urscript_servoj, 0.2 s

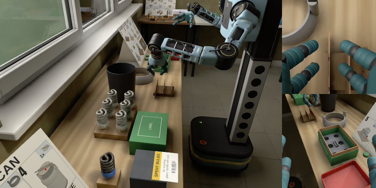R joints -29 35 40 132 -66 77 -147, 356 -245 1019, 40 86 -30, 91 -42 0, 112, tips 19 -66 131, 19 66 131, -19 66 131, -19 -66 131. L joints 32 55 -26 88 91 -90 15, 482 290 879, 0 -54 -84, -100 0 0, 27, tips 19 22 131, 19 -22 131, -19 -22 131, -19 22 132. Torso joints 677. Base. Camera 402 1391 1373, 13 -85 -51, -99 -15 0
servoj([-0.5130, 0.6188, 0.7055, 2.2984, -1.1491, 1.3447, -2.5673]) # right
rq_move(0) # right
set_thumb([0.019, -0.066, 0.131]) # right
set_index([0.019, 0.066, 0.131]) # right
set_middle([-0.019, 0.066, 0.131]) # right
set_ring([-0.019, -0.066, 0.131]) # right
servoj([0.5508, 0.9518, -0.4508, 1.5318, 1.5910, -1.5775, 0.2650]) # left
rq_move(192) # left
set_thumb([0.019, 0.022, 0.131]) # left
set_index([0.019, -0.022, 0.131]) # left
set_middle([-0.019, -0.022, 0.131]) # left
set_ring([-0.019, 0.022, 0.132]) # left
set_torso([0.677])
set_base([0.000, 0.000, 0.0000])

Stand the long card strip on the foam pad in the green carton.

servoj([0.5359, 0.9729, -0.4315, 1.4657, 1.6135, -1.5859, 0.1824]) # left
rq_move(193) # left
